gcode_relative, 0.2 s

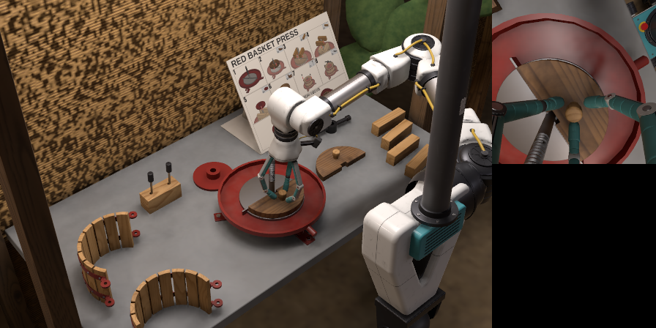R 477 -47 93, 1 2 -100, -51 86 1, 30, tips 0 -21 199, 18 11 199, -19 11 199. Base. Camera -540 884 1422, 59 -47 -66, -63 -78 -1

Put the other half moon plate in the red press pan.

G91 G1 X-0.2 Y0.2 Z10.6 A0.0 B0.0 C0.0 S31.5
M100 (thumb) 0.0 -1.0 1.0
M100 (index) 0.2 -0.1 1.1
